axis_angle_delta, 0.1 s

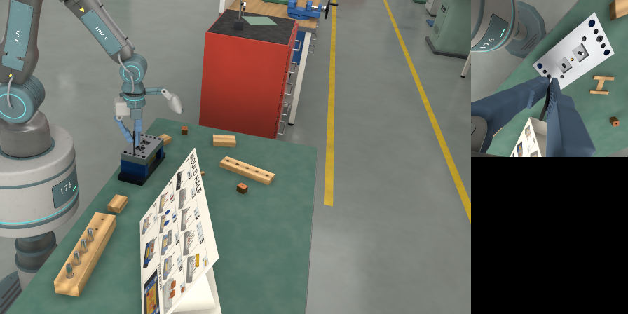R 368 90 149, 0 0 -100, 84 54 0, 4. Base. Camera 906 -1093 924, -14 83 -53, 97 23 11

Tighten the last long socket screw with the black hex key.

position: 0.0 -0.1 -0.1; rotation: -0.04 -0.03 -1.00 10.4; gripper: 0.0
base: 0.0 0.0 0.0
